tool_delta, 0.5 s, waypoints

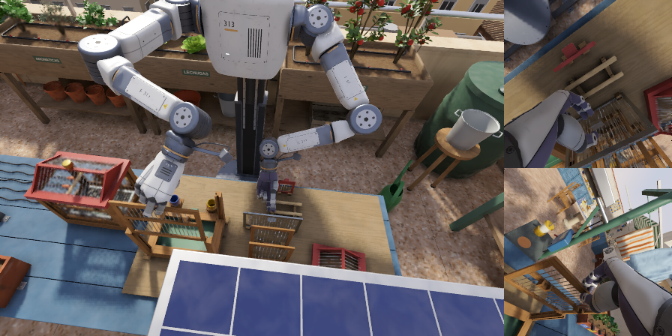R -212 538 271, -45 88 -12, -16 -21 -96, 1, tips 15 37 124, 25 52 126, 6 54 125, -10 43 56, -22 42 51. L 98 827 422, 0 27 -96, -1 -96 -27, 31, tips 15 -24 124, 24 -70 125, 6 -70 125, -10 -40 66, -21 -39 60. Base. Camera 923, 2 81 59, 100 -3 0

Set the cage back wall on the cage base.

R547487596505500498499t503517494i497491496m499491495r500499500l501500500 L500500500500500500501t500500500i500500500r500500500l501500499 B500500500
